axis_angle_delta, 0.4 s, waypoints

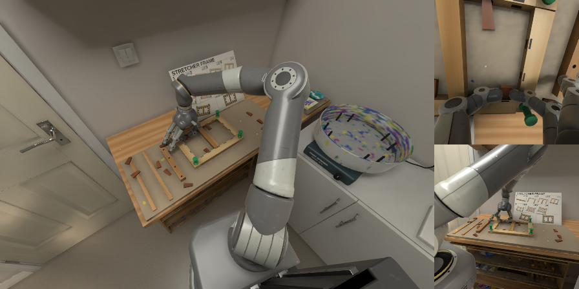R 606 78 36, -4 12 -99, -33 94 12, 12, tips 0 -20 158, 30 108 169, 0 15 160, -30 108 170. Camera 11 130 691, 59 -22 -78, -35 -94 0

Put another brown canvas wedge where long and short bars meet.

position: 0.1 0.1 0.0; rotation: 0.27 -0.95 0.15 0.1; gripper: 0.9; thumb: 0.0 0.1 0.0; index: 0.0 0.0 0.0; middle: 0.0 -0.1 0.0; ring: 0.0 0.0 0.0
